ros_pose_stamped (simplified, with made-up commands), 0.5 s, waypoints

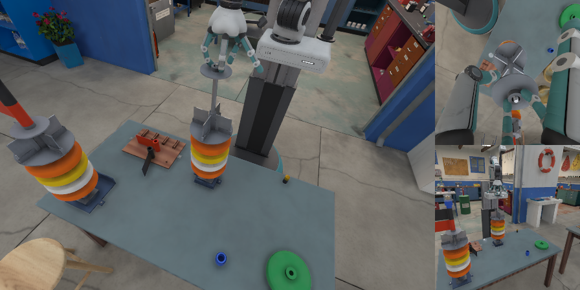R 562 -137 620, 3 -2 -100, 93 -37 3, 53, tips 0 -34 146, 113 -36 129, 21 28 147, -20 28 147, -111 -36 131. Base. Camera 1145 51 913, -65 -19 -74, -37 93 8
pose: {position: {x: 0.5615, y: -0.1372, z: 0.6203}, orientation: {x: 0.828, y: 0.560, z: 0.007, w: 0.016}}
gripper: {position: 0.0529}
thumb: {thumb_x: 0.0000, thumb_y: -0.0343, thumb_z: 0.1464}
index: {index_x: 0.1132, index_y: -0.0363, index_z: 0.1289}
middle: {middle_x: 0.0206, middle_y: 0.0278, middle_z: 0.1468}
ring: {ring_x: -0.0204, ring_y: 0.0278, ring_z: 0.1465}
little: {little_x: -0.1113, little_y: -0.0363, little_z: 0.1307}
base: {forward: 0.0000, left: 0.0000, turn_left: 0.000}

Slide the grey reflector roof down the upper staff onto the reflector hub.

pose: {position: {x: 0.5612, y: -0.1369, z: 0.5656}, orientation: {x: 0.821, y: 0.554, z: 0.072, w: 0.115}}
gripper: {position: 0.0382}
thumb: {thumb_x: 0.0000, thumb_y: -0.0345, thumb_z: 0.1465}
index: {index_x: 0.1133, index_y: -0.0362, index_z: 0.1292}
middle: {middle_x: 0.0061, middle_y: 0.0267, middle_z: 0.1432}
ring: {ring_x: -0.0065, ring_y: 0.0239, ring_z: 0.1430}
little: {little_x: -0.1129, little_y: -0.0370, little_z: 0.1295}
base: {forward: -0.0001, left: 0.0001, turn_left: 0.000}
